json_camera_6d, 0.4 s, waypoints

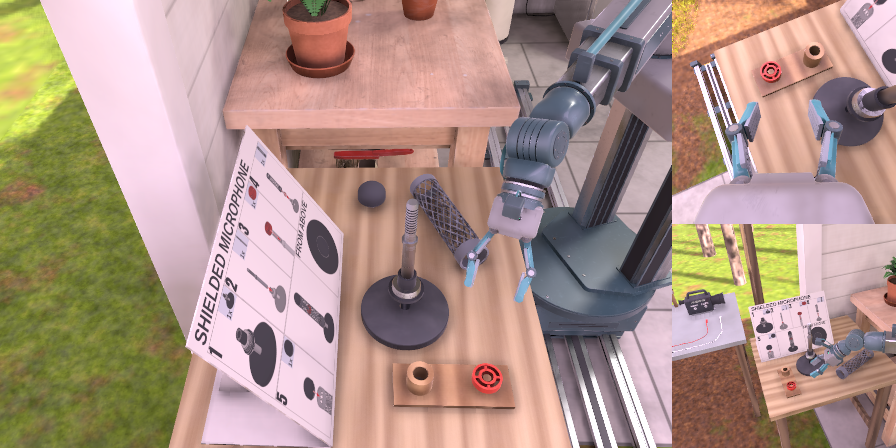R 242 96 844, -27 96 6, -91 -27 32, 63. Camera 794, -4 -70 -71
{"arm": {"position": [0.242, 0.096, 0.844], "rotation": [-0.321, -0.030, -0.947, -0.909, -0.271, 0.317], "gripper": 0.063}}

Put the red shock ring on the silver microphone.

{"arm": {"position": [0.238, 0.176, 0.828], "rotation": [-0.275, -0.012, -0.961, -0.938, -0.218, 0.271], "gripper": 0.066}}
